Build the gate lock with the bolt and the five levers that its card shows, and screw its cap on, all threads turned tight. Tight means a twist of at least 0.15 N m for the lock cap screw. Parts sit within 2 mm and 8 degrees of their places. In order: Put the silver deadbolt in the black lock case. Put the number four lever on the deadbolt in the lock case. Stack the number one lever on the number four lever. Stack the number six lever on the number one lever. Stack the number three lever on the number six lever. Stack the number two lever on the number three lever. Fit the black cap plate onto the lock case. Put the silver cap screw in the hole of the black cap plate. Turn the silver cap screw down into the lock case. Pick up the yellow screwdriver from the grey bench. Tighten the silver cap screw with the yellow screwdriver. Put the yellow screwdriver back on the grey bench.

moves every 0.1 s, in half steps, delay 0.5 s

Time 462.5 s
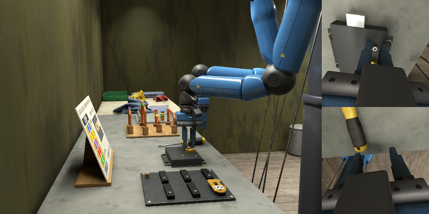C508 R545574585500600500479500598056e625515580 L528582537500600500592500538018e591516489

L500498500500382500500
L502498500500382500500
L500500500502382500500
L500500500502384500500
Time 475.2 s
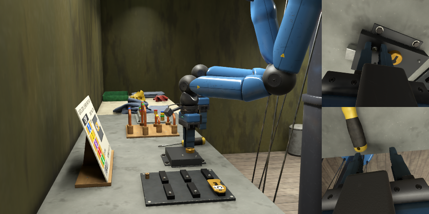C508 R545574585500600500479500598056e625515580 L528583537500600500549501413018e592516489

L502500500500382500500
L500498500500382500500
L500498498500382500500
L500500500500382500500
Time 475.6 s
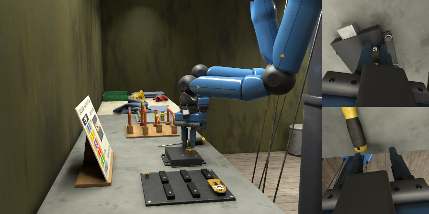C508 R545574585500600500479500598056e625515580 L528583537500600500599500483018e591516489

L500500500500384498500
L500500500502384500500
L500500500500382500500
L502500500500382500500
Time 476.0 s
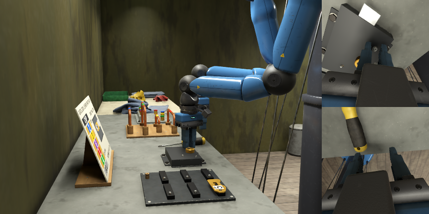C508 R545574585500600500479500598056e625515580 L528583537500600500574500567018e592516489

L500498500500382500500
L500500498500382500500
L500500500502382500500
L500500500502382500500
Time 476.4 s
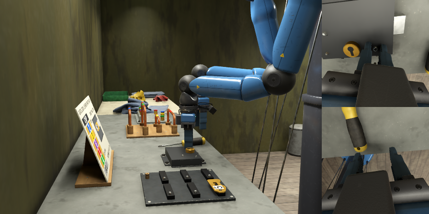C508 R545574585500600500479500598056e625515580 L528583537500600500483500599018e591516489

L500498500500384500500
L500498500500382500500
L500500500500382500500
L500500500500392500482
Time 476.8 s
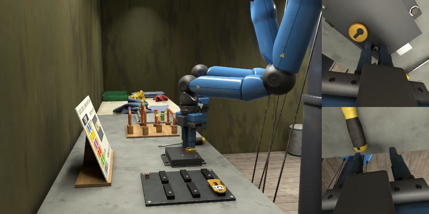C508 R545574585500600500479500598056e625515580 L528583537500600500412500548018e592516489

L500500500500432500500
hold
L500500500500496500500
hold
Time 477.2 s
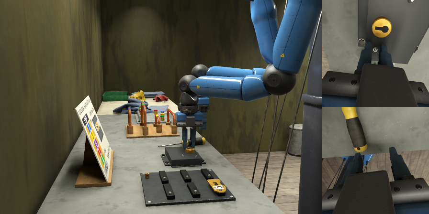C508 R545574585500600500479500598056e625515580 L528583537500600500408500461018e591516489

hold
hold
hold
L500500500500550500500
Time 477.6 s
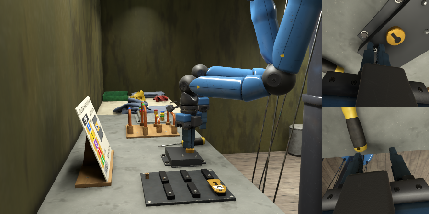C508 R545574585500600500479500598056e625515580 L528583537500600500424500435009e591516489

L500500500500600500500
L500500500500616500500
L500500500500618500500
L502500500500618500500
L502500500500618500500
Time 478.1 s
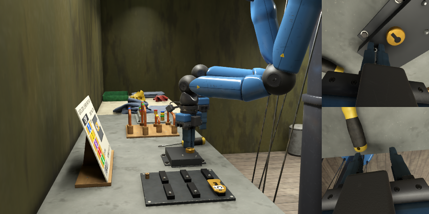C508 R545574585500600500479500598056e625515580 L528583537500600500409500457009e591516489

L502500500500618500500
L502500500500618500500
L502500499500618500500
L502500499500618500500
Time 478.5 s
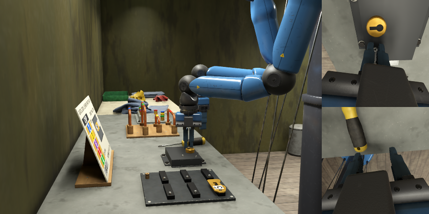C508 R545574585500600500479500598056e625515580 L528583537500600500406500534009e591516489

L502500499498618500500
L502500499498616500500
L502500499498616500500
L502500499498618500500
